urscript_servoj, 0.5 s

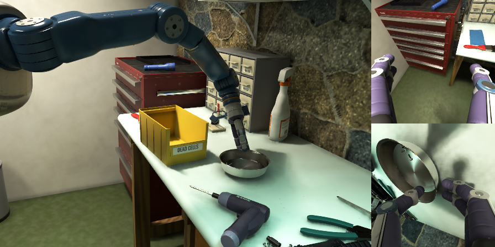R joints 108 35 56 -49 -67 -22, 494 -621 48, -40 -41 -82, 85 17 -51, 30, tips 0 -24 146, 12 23 147, -12 23 147. L joints 168 69 134 23 20 -15, 567 262 246, 82 -34 -46, -44 -89 -11, 126, tips 0 75 145, 12 -74 147, -12 -74 147. Torso joints 713. Camera -464 -795 441, 88 35 -32, 37 -93 3
servoj([1.8906, 0.6035, 0.9707, -0.8567, -1.1731, -0.3851]) # right
rq_move(195) # right
set_thumb([0.000, -0.024, 0.146]) # right
set_index([0.012, 0.023, 0.147]) # right
set_middle([-0.012, 0.023, 0.147]) # right
servoj([2.9394, 1.2113, 2.3305, 0.4070, 0.3503, -0.2653]) # left
rq_move(0) # left
set_thumb([0.000, 0.075, 0.145]) # left
set_index([0.012, -0.074, 0.147]) # left
set_middle([-0.012, -0.074, 0.147]) # left
set_torso([0.713])

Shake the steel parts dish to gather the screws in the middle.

servoj([1.8578, 0.6107, 0.9599, -0.8494, -1.1366, -0.3849]) # right
rq_move(194) # right
servoj([2.9394, 1.2122, 2.3311, 0.4068, 0.3512, -0.2659]) # left
